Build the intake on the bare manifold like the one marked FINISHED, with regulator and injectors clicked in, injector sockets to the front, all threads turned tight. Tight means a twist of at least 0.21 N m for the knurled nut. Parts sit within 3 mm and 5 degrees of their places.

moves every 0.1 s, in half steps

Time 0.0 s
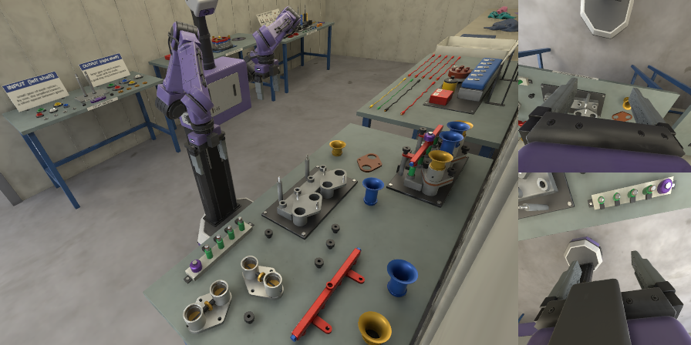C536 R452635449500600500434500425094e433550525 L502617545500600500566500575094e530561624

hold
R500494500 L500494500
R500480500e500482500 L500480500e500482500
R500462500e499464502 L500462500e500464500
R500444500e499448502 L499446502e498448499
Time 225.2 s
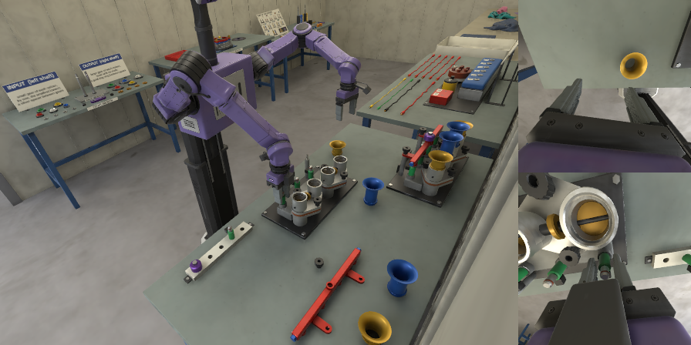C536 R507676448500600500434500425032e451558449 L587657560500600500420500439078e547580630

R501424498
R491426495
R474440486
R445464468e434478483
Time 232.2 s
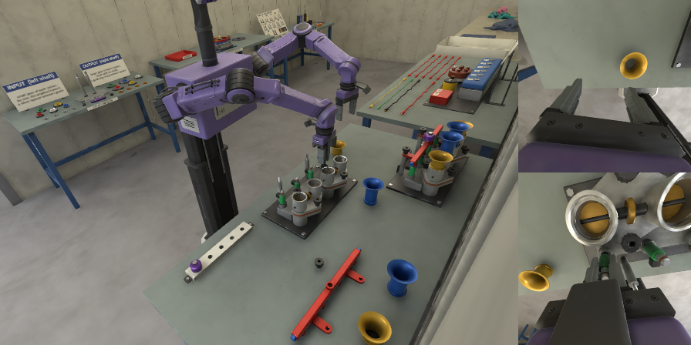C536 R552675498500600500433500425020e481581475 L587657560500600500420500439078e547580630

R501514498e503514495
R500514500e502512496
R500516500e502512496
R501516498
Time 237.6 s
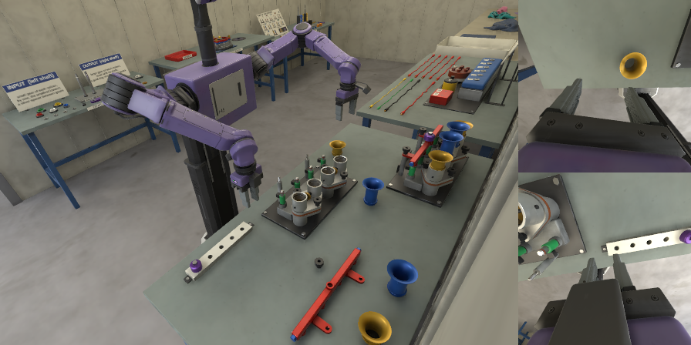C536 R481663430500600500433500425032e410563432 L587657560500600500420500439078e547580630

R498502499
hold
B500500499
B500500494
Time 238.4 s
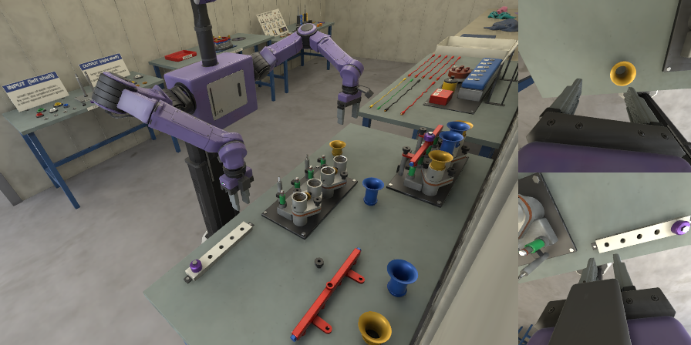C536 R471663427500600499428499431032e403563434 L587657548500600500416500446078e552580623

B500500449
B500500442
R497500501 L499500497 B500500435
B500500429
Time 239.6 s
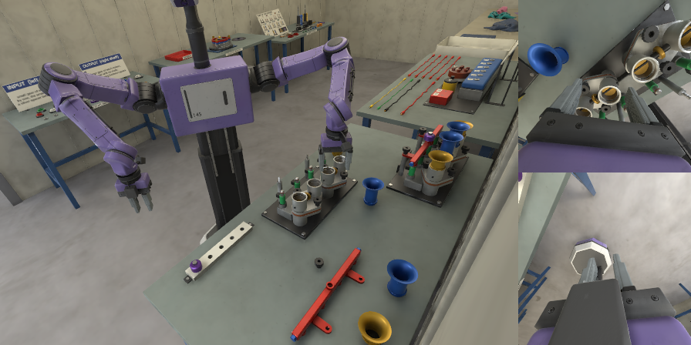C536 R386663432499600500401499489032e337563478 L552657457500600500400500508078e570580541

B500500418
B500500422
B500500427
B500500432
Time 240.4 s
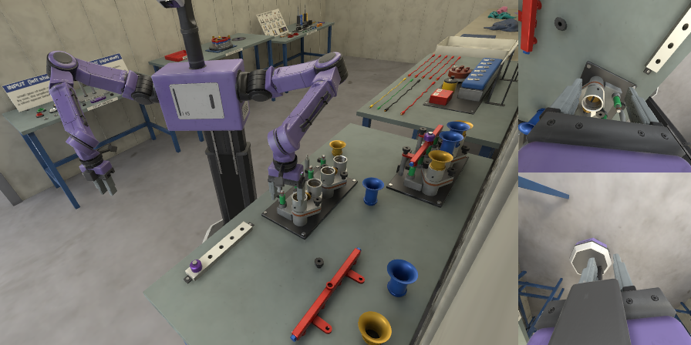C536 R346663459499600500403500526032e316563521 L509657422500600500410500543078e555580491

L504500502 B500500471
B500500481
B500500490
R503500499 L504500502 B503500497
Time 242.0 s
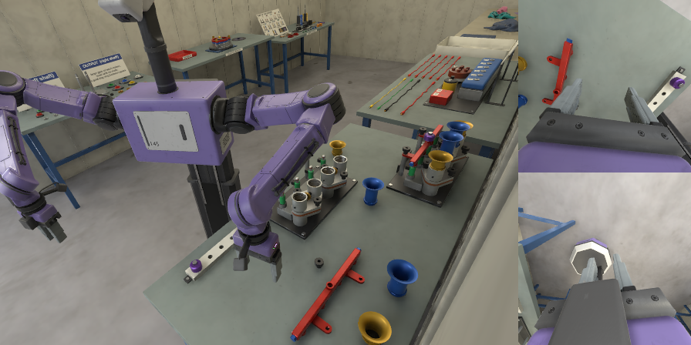C536 R328663400499600500405499530032e301563469 L489657357500600500412500548078e538580426

B559500500
B552500500
B543500500
B533500500
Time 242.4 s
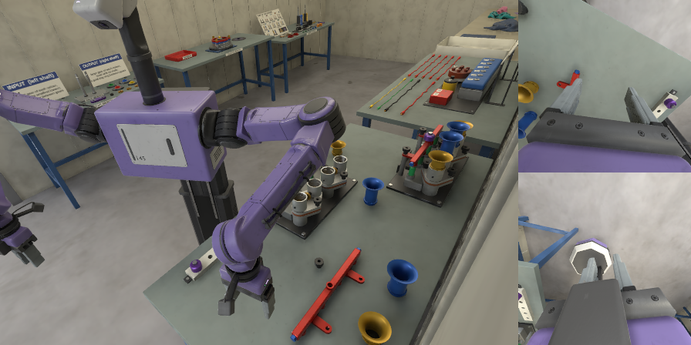C536 R323663380499600500405499530032e296563448 L485658337500600500412500548078e533580404

B522500500
B511500500
B503500502
B499500507
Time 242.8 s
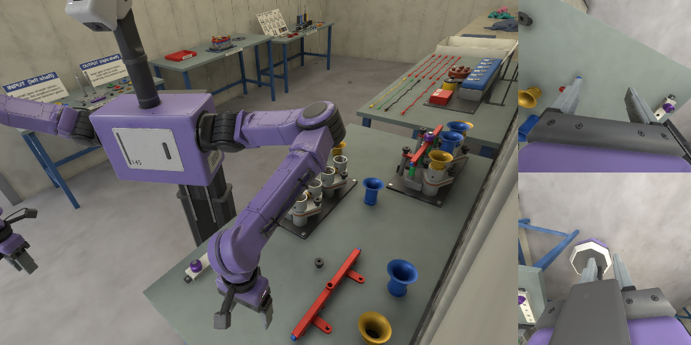C536 R322663376499600500405499530032e295563442 L484658333500600500412500547078e532580399

B499500514
B500500520
R500500496 L503502499 B500500526
B500500531
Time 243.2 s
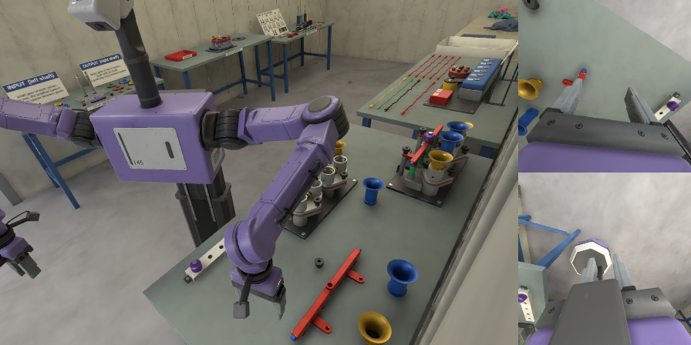C536 R328663371499600500403499524032e297563436 L492657338500600500409500542078e535580405

B500500537
B500500542
R502500501 B500500548
B500500553
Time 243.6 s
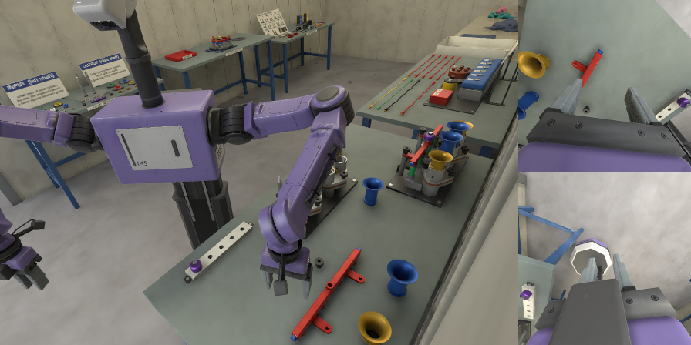C536 R341663361499600500401499512032e301563422 L508657349500600500405500530078e542580419

L503500499 B500500558
B500500562
B500500566
R502498501 B500500570
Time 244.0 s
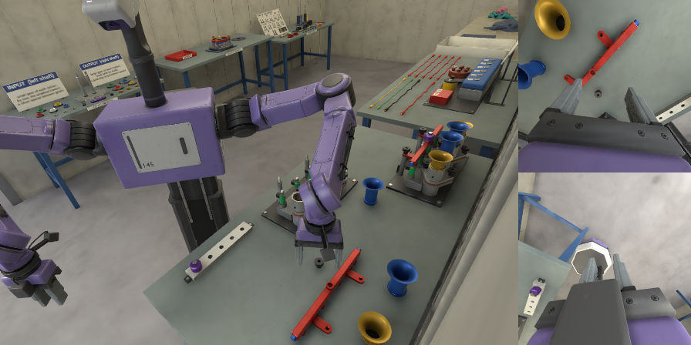C536 R359663350499600500400499496032e311563402 L526657364500600500401500515078e549581442

B500500575
B500500578
B500500581
B500500583
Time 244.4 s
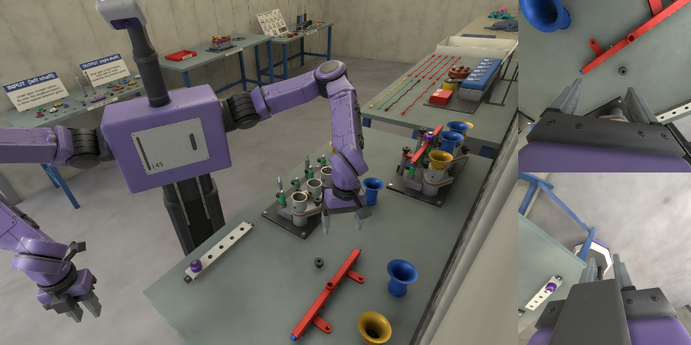C536 R386663340499600500403499475032e328563381 L546657390500600500400500493078e551581471

B500500586
R500500500 B500500588
L499500502 B500500590
B500500591
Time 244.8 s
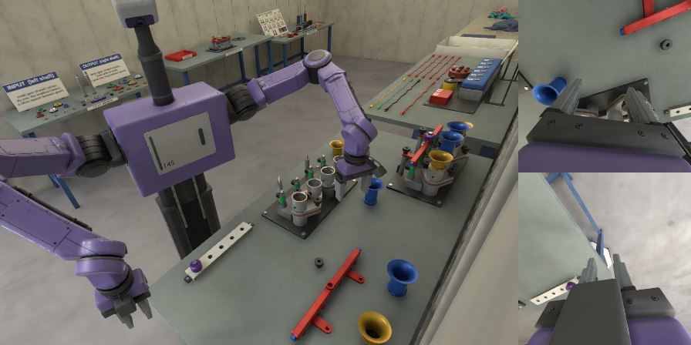C536 R423663336500600500414499449032e353563361 L563657429500600500406500466078e546581504

B500500591
B500500592
R499500502 B500500592
B500500591
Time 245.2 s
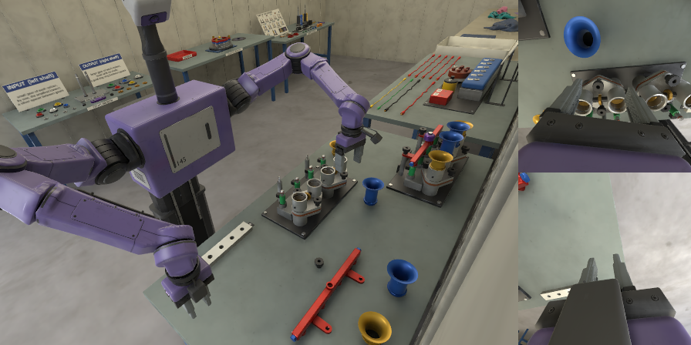C536 R457663342500600499430499428032e383563348 L568657468500600500418500443078e533581537

B500500590
B500500589
B500500587
B500500585
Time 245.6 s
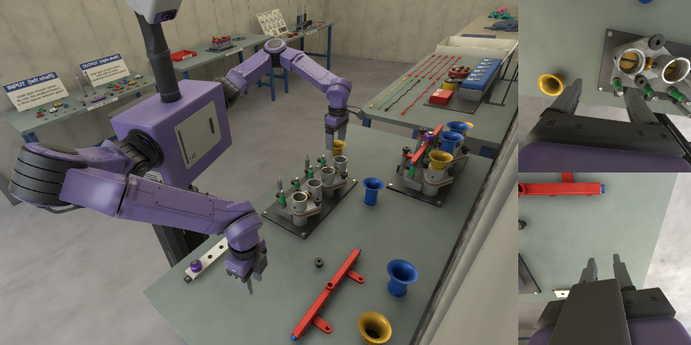C536 R484663354500600499448499415032e414563344 L564657501500600500433500426078e512581563

B500500582
B500500580
B500500576
B500500572
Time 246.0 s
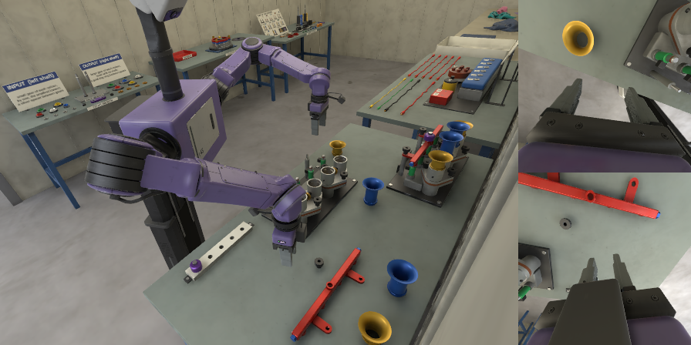C536 R508663373500600499469499405032e443563346 L553657534500600500451500413078e488581582

B500500568
B500500564
B500500560
R498500499 B500500555
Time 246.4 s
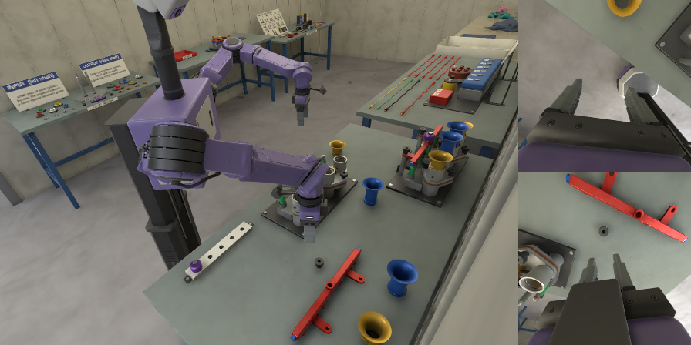C536 R526663393500600499489499401032e465563353 L537657561500600500470500405078e465581594

B500500550
R499500497 L501498498 B500500544
B500500539
B500500534
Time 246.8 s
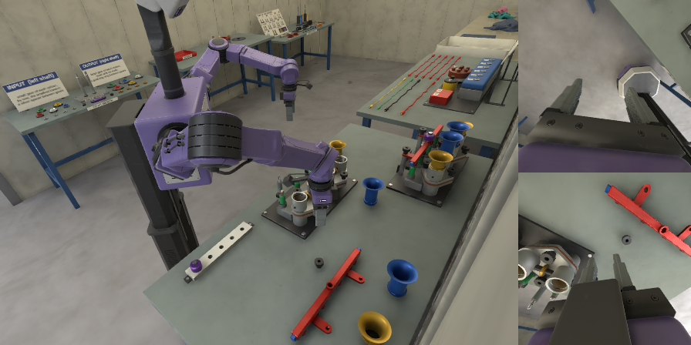C536 R534663407500600499501499400032e479563360 L524657574500600500482500402078e449581599

L501500498 B500500528
B500500521
R498500499 B500500515
R497500496 L501500498 B500500510
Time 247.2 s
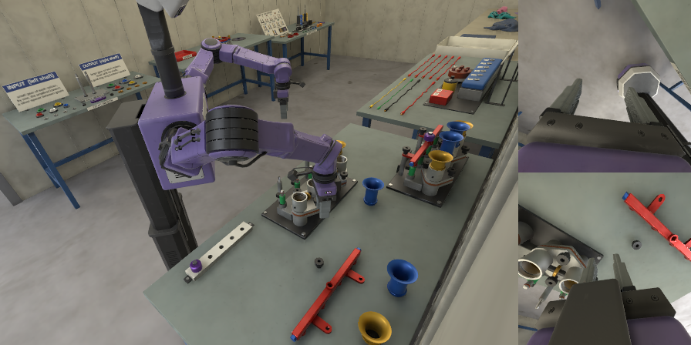C536 R537663414500600499507499400032e487563364 L519657580500600500488500401078e440580600

hold
hold
hold
hold
hold
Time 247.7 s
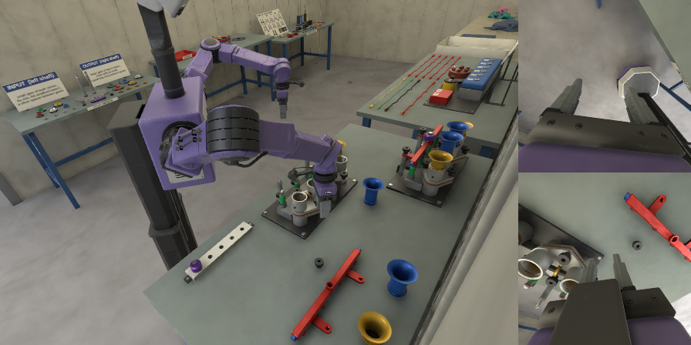C536 R538663414500600499507499400032e487563365 L518657581500600500489500401078e439580600

R498506474500488500500
R497514446500474500500
R494526406500456500500e454552430
R495534379500446500512e438574414
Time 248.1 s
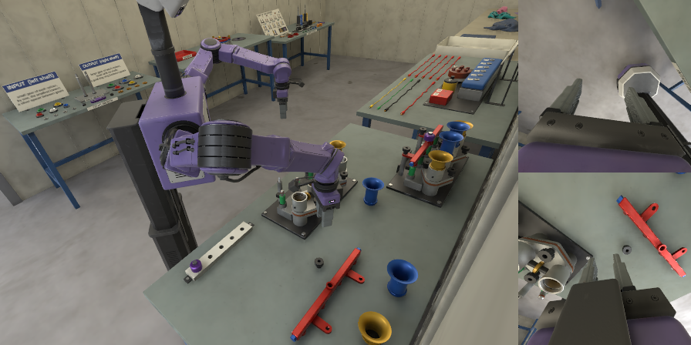C536 R537665406500600499520499402032e483567359 L518657581500600500488500401078e439580600

R493542362500438500500
R493546357500434500500
R491552361499434502500
R493554371497438501500e449544468
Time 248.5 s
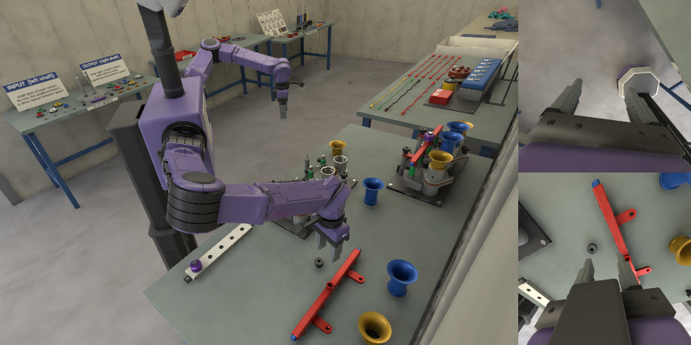C536 R536674379500600501559501419044e469583344 L518657580500600500488500401078e439580600

R494554394497450501500e477500492
R497548421498462499500e503480506
R497532455e508484507
R498514478498490499500
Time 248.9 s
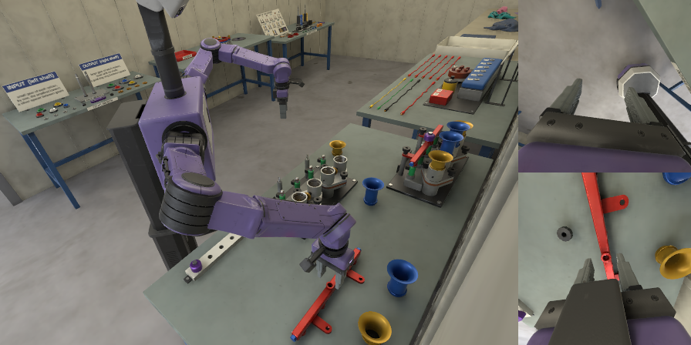C536 R535682367500600501575500433044e467583343 L518657581500600500488500401078e439580600

hold
hold
hold
R502514501e512500504
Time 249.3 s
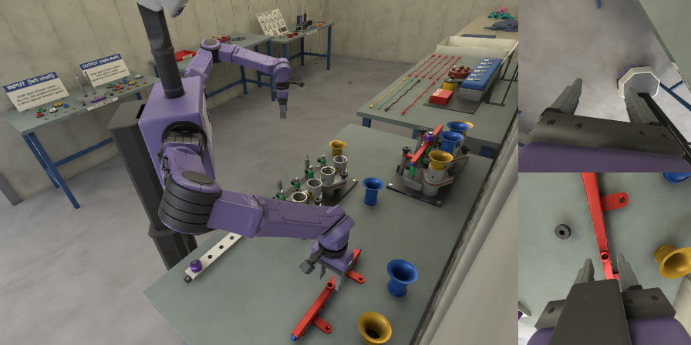C536 R535682366500600500575500434044e467582344 L518657581500600500488500401078e439580600

R502532501499502502500e521504507
R503554499
R501566498
R500554500
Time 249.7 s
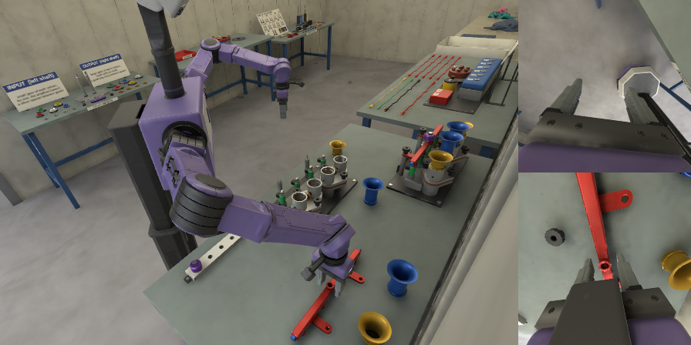C536 R535691366499600499575500434044e471585344 L518657581500600500488500401078e439580600

R500532500501500498500
hold
R500502500
hold
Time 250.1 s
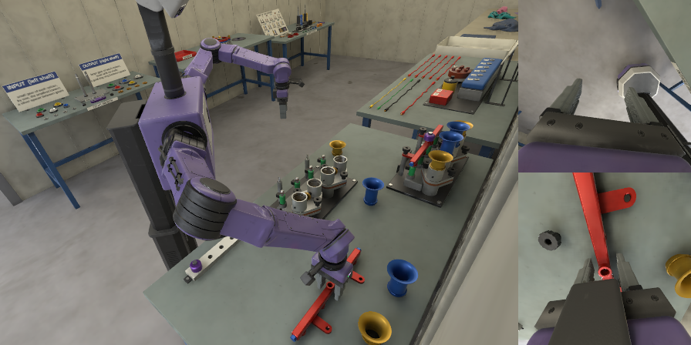C536 R535693366500600500575500434044e472587344 L518657581500600500488500401078e439580600

R500500500500500500460
R500500500500500500460
R500500500500500500474
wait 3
R500474500
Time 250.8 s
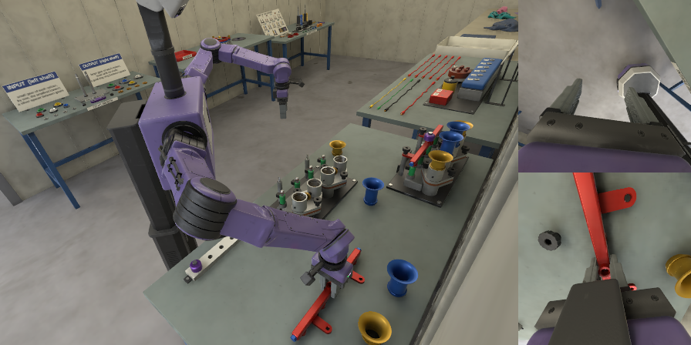C536 R535693366500600500575500434022e472587344 L518657581500600500488500401078e439580600

R501446503500496500500
R507406520500484500500
R512380541500468500500e493420521
R522376569500448500500e506430526
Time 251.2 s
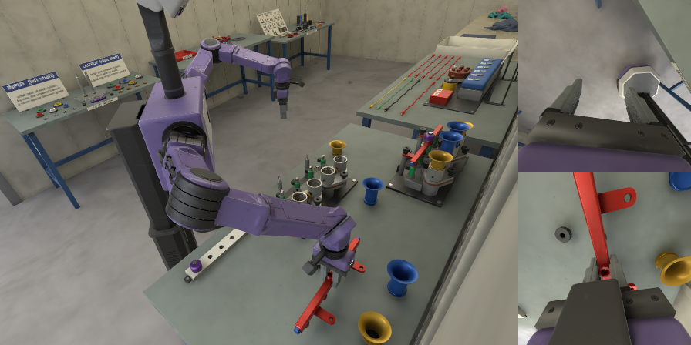C536 R536681369500600500580500440022e470580345 L518657580500600500488500401078e439580600

R528388588500430500500e517448527
R530410600500418500500e530472525
R528428604500414500500e538480527
R525442605500414500500
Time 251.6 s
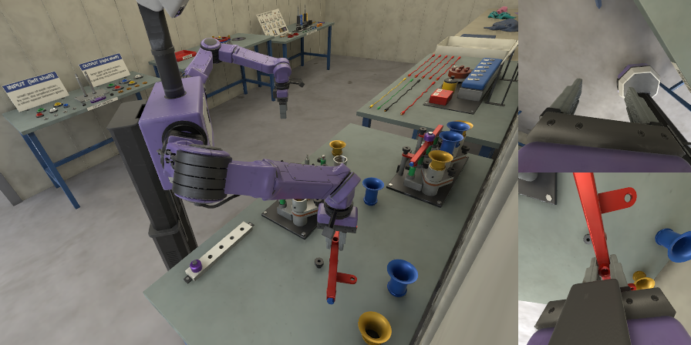C536 R541664385500600499598500481022e474572350 L518657581500600500488500401078e439580600

R520452606500414500500
R515460606500414500500
R513466607503414499500
R509472605503414499500e544492540
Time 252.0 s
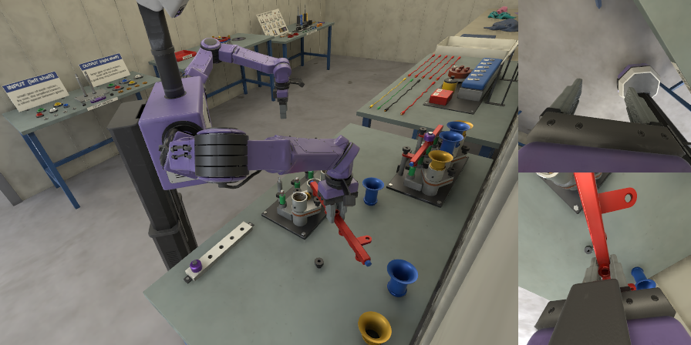C536 R544657403500600499594501533022e483568357 L518657581500600500488500401078e439580600

R505474605503414499500e544494540
R498478604500414500500e545496543
R494480604500414500500e543494546
R491486604500414500500
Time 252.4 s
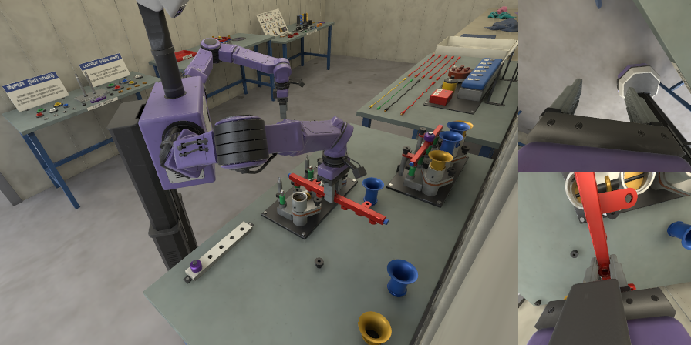C536 R545653421500600499565501576022e491567365 L518657580500600500488500401078e439580600

R488488603502414501500
R483490602502414501500
R480492600503414499500
R476496603503414499500
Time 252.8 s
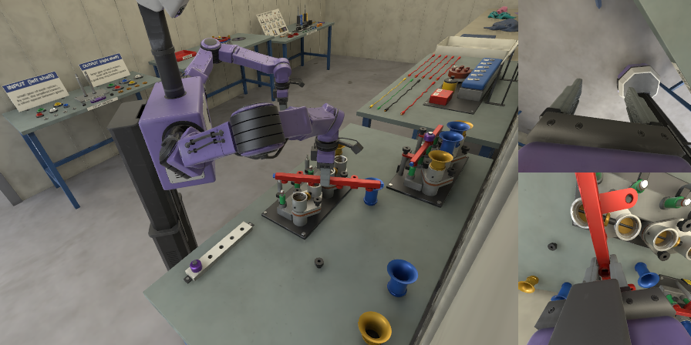C536 R543652436500600499524501597022e498567374 L518657581500600500488500401078e439580600

R472498603503414499500e538514555
R467502603500414500500e539518558
R464506601500414500500e538520559
R460514599500414500500
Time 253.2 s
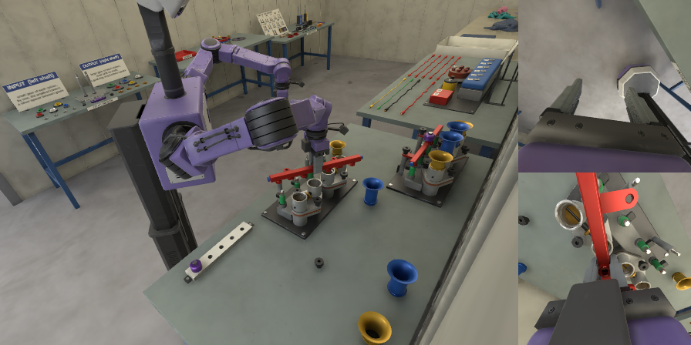C536 R537652456500600499466501594022e505569385 L518657581500600500488500401078e439580600

R457520595502418501500
R462528579502430501500
R471532562503448499500
R484526534503470499500
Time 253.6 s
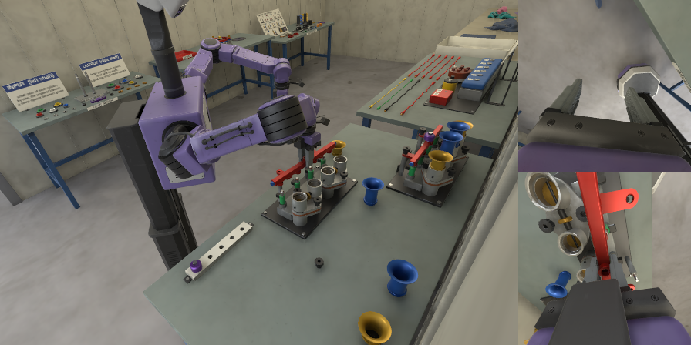C536 R531657471500600499429501570022e510573395 L518657581500600500488500401078e439580600

R492512514
R497502501
hold
hold
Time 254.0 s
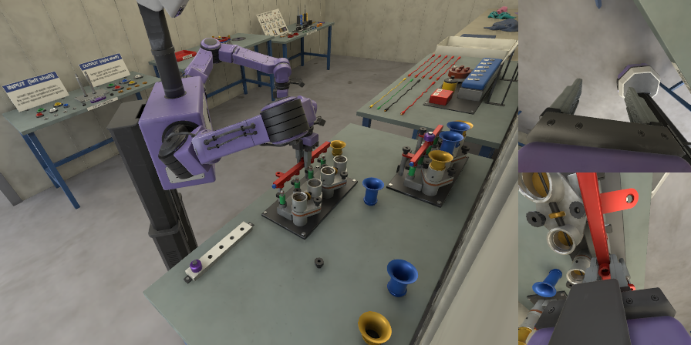C536 R530659473500600500425500566022e511574396 L518657581500600500488500401078e439580600

hold
R500500500500498500500
R501502498
R501506498500496500500
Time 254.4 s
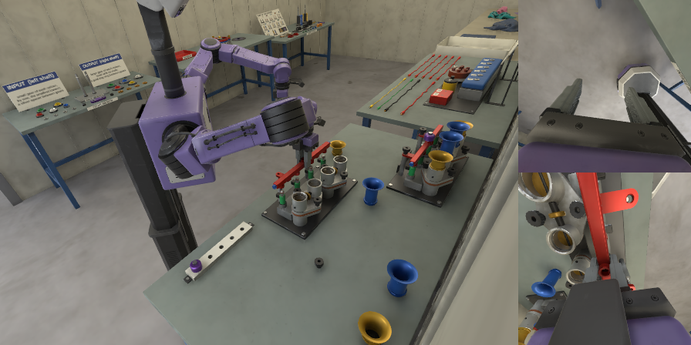C536 R530660473500600500424500565022e511575396 L518657581500600500488500401078e439580600

R501510498
R500512500
R498512499
R498512499
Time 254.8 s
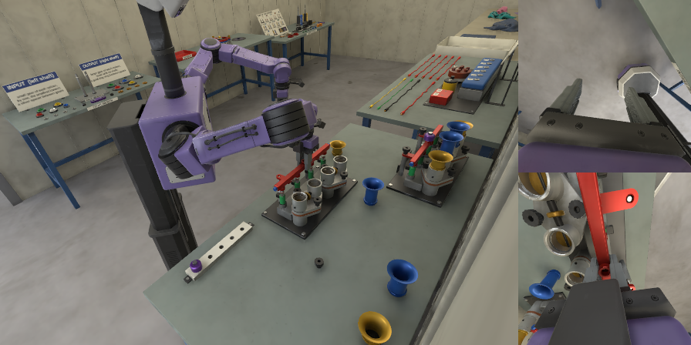C536 R530662473500600500424500564022e512576397 L518657581500600500488500401078e439580600

R498512499
R500512500
R500512500
R500510500
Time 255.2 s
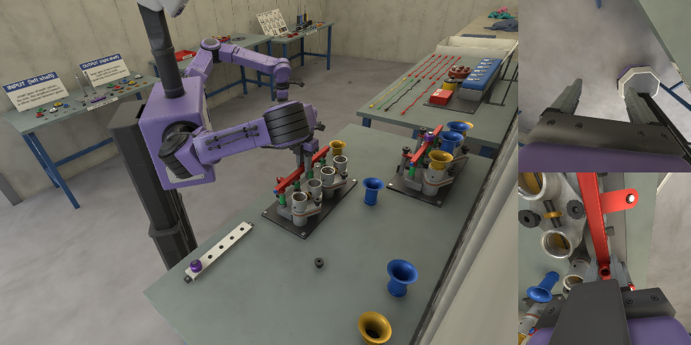C536 R530665473500600500423500564022e512577397 L518657581500600500488500401078e439580600

R500510500
R498512499
R498510499
hold
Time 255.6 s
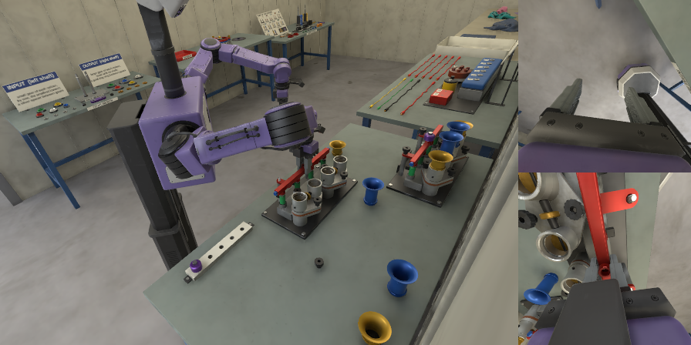C536 R530667473500600500423500564022e512578398 L518657581500600500488500401078e439580600

hold
R500502500498502499512
hold
hold
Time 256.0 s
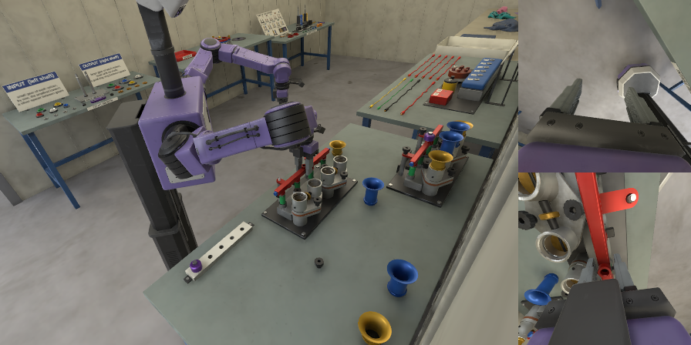C536 R530667473500600500424500565034e512578398 L518657581500600500488500401078e439580600

R500502500500500500500
R500498500
R498486499
R500470500e496492491
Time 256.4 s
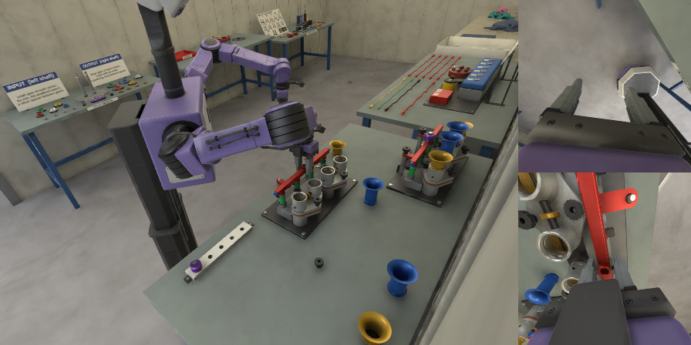C536 R530666473500600500424500565034e512578398 L518657581500600500488500401078e439580600

R500454500
R499442497
R501438482500506500500
R499440461500512500500
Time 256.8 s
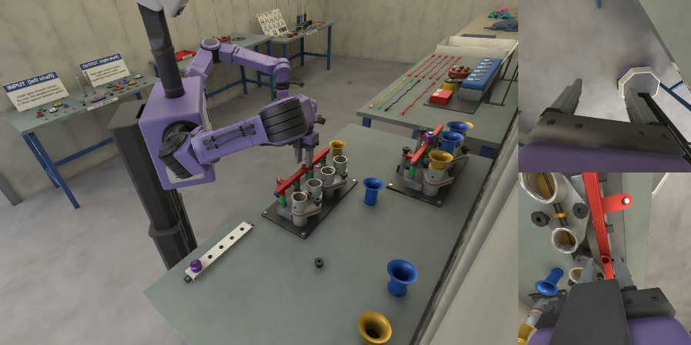C536 R530657472500600500424500565034e511574395 L518657581500600500488500401078e439580600

R502454421500524500500
R503472386500534500500e455486398
R503496356499544502500e445502379
R503512344499546502510e437520373
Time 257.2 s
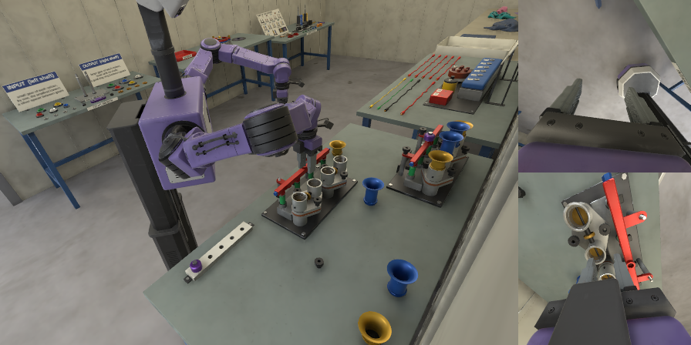C536 R530652452501600500440500580034e503570380 L518657581500600500488500401078e439580600

R502528342499548502500e430532378
R502538346497548501500e426544385
R501548348497548501500
R502554349497546501500
